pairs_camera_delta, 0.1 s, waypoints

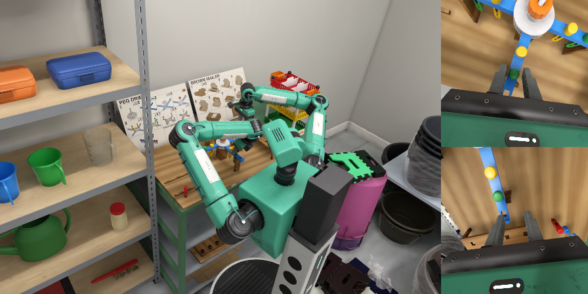R 119 -116 1855, -9 79 60, -56 -54 63, 34. L 77 21 1718, -39 49 78, 69 -40 60, 29. Base. Camera 1166, 7 -80 -60

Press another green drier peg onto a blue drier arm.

R: position x=+0 y=+0 z=-1 rotation rx=-0.2 ry=+0.3 rz=+0.1 | L: position x=+0 y=-1 z=+0 rotation rx=+0.0 ry=+0.2 rz=+0.0 grip=+3 | base forward=+0 left=+0 turn_left=+0.0
